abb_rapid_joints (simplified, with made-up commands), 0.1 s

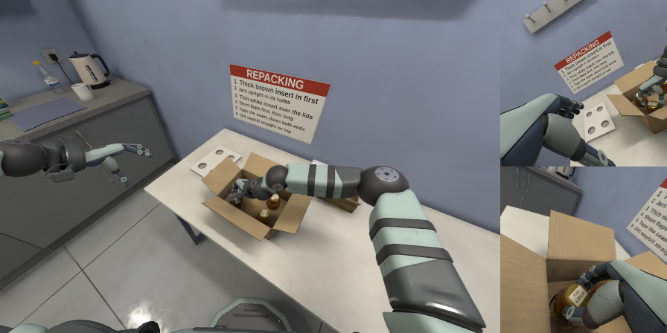R joints 94 17 75 99 43 25 -23, 507 76 85, -9 35 -93, 97 25 0, 34, tips 13 14 104, 19 60 105, 5 60 105, -8 36 47. L joints 155 90 55 109 62 -24 -71, 449 338 300, 10 -42 -90, -91 33 -25, 81, tips 13 10 103, 18 -89 104, 3 -89 105, -11 -90 102. Torso joints 714. Base. Head 2 46. Camera 134 6 648, 69 3 -72, 4 -100 0
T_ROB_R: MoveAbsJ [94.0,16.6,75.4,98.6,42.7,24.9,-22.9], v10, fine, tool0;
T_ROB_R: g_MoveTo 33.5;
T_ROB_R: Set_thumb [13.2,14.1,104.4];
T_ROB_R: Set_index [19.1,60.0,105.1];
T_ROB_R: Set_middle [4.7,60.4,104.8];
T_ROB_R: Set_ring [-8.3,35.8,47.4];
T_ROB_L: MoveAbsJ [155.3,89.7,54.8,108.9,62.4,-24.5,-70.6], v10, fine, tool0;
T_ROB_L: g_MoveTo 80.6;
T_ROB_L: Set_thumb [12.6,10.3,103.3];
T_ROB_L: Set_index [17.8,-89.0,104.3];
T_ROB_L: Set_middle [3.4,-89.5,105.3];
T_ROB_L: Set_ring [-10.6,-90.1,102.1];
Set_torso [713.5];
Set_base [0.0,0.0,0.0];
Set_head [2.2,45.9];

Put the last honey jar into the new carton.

T_ROB_R: MoveAbsJ [94.0,16.5,75.4,98.5,42.8,24.8,-22.8], v10, fine, tool0;
T_ROB_R: g_MoveTo 35.7;
T_ROB_R: Set_thumb [13.3,13.7,104.5];
T_ROB_R: Set_index [19.3,61.9,105.2];
T_ROB_R: Set_middle [4.7,62.3,104.9];
T_ROB_R: Set_ring [-8.2,35.0,48.1];
Set_base [0.0,0.1,0.0];
Set_head [2.3,46.0];
